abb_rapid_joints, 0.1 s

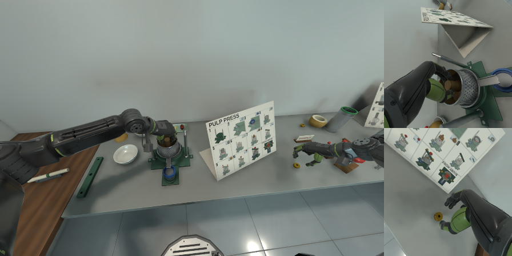R joints 77 83 -107 63 143 -44 -73, 423 -595 66, 0 0 -100, 90 43 0, 42, tips 15 18 124, 24 75 125, 6 75 126, -10 40 66, -21 39 60. L joints 79 40 -86 102 70 -50 -8, 527 76 161, 27 10 -96, -37 93 -1, 20, tips 15 -29 124, 24 -64 125, 6 -65 125, -10 -43 56, -22 -42 51. Torso joints 451. Base. Camera 106 -9 625, 73 -6 -68, -8 -100 0
T_ROB_R: MoveAbsJ [77.1,82.7,-106.6,62.7,143.2,-44.1,-72.9], vmax, fine, tool0;
T_ROB_R: g_MoveTo 41.8;
T_ROB_R: Set_thumb [15.3,18.3,124.1];
T_ROB_R: Set_index [23.6,75.1,125.3];
T_ROB_R: Set_middle [6.3,75.2,125.6];
T_ROB_R: Set_ring [-9.7,40.4,66.0];
T_ROB_R: Set_little [-21.3,39.0,59.7];
T_ROB_L: MoveAbsJ [78.9,40.3,-85.7,102.0,69.9,-49.7,-8.4], vmax, fine, tool0;
T_ROB_L: g_MoveTo 20.5;
T_ROB_L: Set_thumb [14.6,-29.0,124.4];
T_ROB_L: Set_index [23.6,-64.4,125.3];
T_ROB_L: Set_middle [6.0,-64.7,125.0];
T_ROB_L: Set_ring [-10.0,-43.2,55.7];
T_ROB_L: Set_little [-21.9,-42.1,50.8];
Set_torso [450.5];
Set_base [0.0,0.0,0.0];

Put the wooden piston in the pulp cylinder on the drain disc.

T_ROB_R: MoveAbsJ [77.2,82.7,-106.6,62.8,143.0,-44.1,-72.8], vmax, fine, tool0;
T_ROB_R: g_MoveTo 42.0;
T_ROB_R: Set_thumb [15.4,18.1,124.1];
T_ROB_R: Set_index [23.6,75.3,125.3];
T_ROB_R: Set_middle [6.2,75.1,125.9];
T_ROB_R: Set_little [-21.4,39.3,59.6];
T_ROB_L: MoveAbsJ [77.9,40.2,-86.2,101.6,68.7,-48.6,-8.3], vmax, fine, tool0;
T_ROB_L: g_MoveTo 5.8;
T_ROB_L: Set_thumb [15.5,-46.0,119.5];
T_ROB_L: Set_index [22.1,-54.8,122.4];
T_ROB_L: Set_middle [6.7,-56.8,122.0];
T_ROB_L: Set_ring [-10.3,-42.6,56.0];
T_ROB_L: Set_little [-21.3,-41.6,51.2];
Set_base [-0.1,0.0,0.0];
